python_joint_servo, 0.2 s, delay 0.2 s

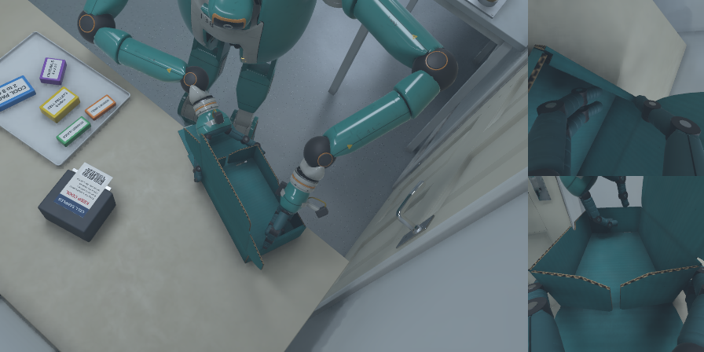R joints 54 24 -67 106 -5 -43 147, 460 158 889, 62 71 -34, 76 -65 2, 126, tips 0 -90 136, 12 90 136, -12 90 137. L joints 86 78 -93 103 53 -35 -119, 603 314 916, 66 -11 -74, 73 -10 67, 41, tips 0 33 146, 12 -25 146, -12 -25 147. Torso joints 473. Base. Camera 992 248 1963, -45 0 -89, -34 93 17
right.servo_j([0.948, 0.412, -1.177, 1.850, -0.088, -0.759, 2.562])
right.gripper.move(0.126)
right.move_thumb(0.000, -0.090, 0.136)
right.move_index(0.012, 0.090, 0.136)
right.move_middle(-0.012, 0.090, 0.137)
left.servo_j([1.500, 1.366, -1.617, 1.793, 0.919, -0.602, -2.079])
left.gripper.move(0.041)
left.move_thumb(0.000, 0.033, 0.146)
left.move_index(0.012, -0.025, 0.146)
left.move_middle(-0.012, -0.025, 0.147)
torso.move(0.473)
base.move(0.000, 0.000, 0.000)

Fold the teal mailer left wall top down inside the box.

right.servo_j([0.951, 0.413, -1.179, 1.849, -0.085, -0.757, 2.560])
right.move_thumb(0.000, -0.088, 0.138)
right.move_index(0.012, 0.088, 0.138)
left.servo_j([1.501, 1.363, -1.612, 1.796, 0.913, -0.617, -2.062])
left.gripper.move(0.036)
left.move_thumb(0.000, 0.028, 0.145)
